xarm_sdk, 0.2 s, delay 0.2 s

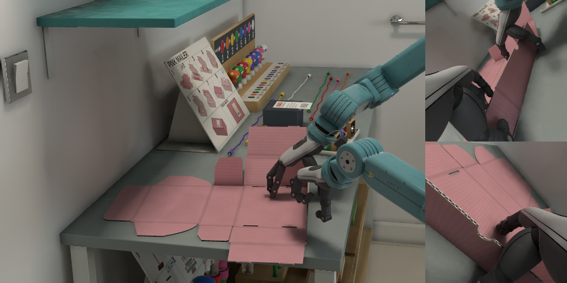R 461 -37 20, -6 -1 -100, 100 6 -6, 96, tips 16 -8 123, 21 106 124, 4 105 125. L 423 149 54, 20 -17 -97, -72 64 -26, 28, tips 16 -17 107, 16 -77 108, 6 -43 74. Base. Camera 331 1531 653, 20 -93 -30, -98 -20 -3
right.set_servo_cartesian([460.6, -36.7, 20.4, -176.7, 0.4, 93.2])
right.set_gripper_position(850)
right.move_thumb(15.6, -7.7, 122.6)
right.move_index(21.3, 105.6, 124.3)
right.move_middle(4.3, 105.2, 125.2)
left.set_servo_cartesian([423.2, 148.9, 53.9, -164.9, 0.1, -131.7])
left.set_gripper_position(252)
left.move_thumb(15.9, -16.5, 106.7)
left.move_index(16.2, -76.9, 107.9)
left.move_middle(6.4, -43.1, 73.8)
base.move(0.0, 0.0, 0.0)

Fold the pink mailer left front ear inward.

right.set_servo_cartesian([455.9, -37.8, 8.8, -173.7, 0.5, 93.4])
right.set_gripper_position(845)
right.move_thumb(15.4, -7.5, 122.6)
right.move_index(21.6, 105.9, 124.6)
right.move_middle(4.3, 99.7, 128.2)
left.set_servo_cartesian([448.5, 149.2, 53.2, -164.9, 0.1, -134.3])
left.set_gripper_position(256)
left.move_thumb(15.7, -16.2, 106.8)
left.move_index(16.2, -77.1, 107.9)
left.move_middle(5.4, -43.2, 74.8)
base.move(0.0, 0.1, 0.0)
